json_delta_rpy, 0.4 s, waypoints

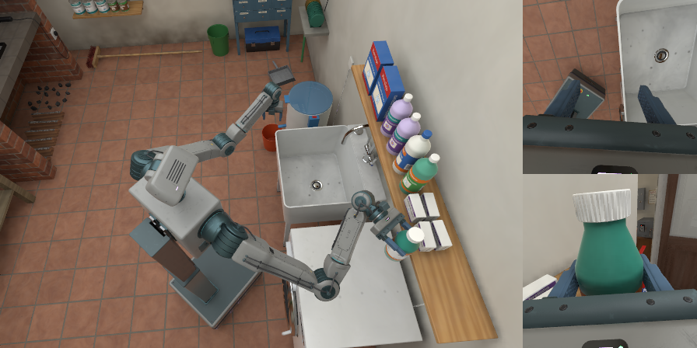R 445 -732 629, -18 -98 -3, -98 18 0, 73. L 767 125 322, 0 0 -100, 55 -84 0, 78. Camera -91 -559 1667, 36 33 -87, 65 -76 -2

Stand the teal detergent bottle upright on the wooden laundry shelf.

{"right": {"position": {"x": 9.3, "y": -141.6, "z": 15.8}, "rotation": {"roll": 0.1, "pitch": 0.0, "yaw": -4.8}, "grip": 0.57}, "left": {"position": {"x": -0.8, "y": -0.1, "z": 0.6}}}
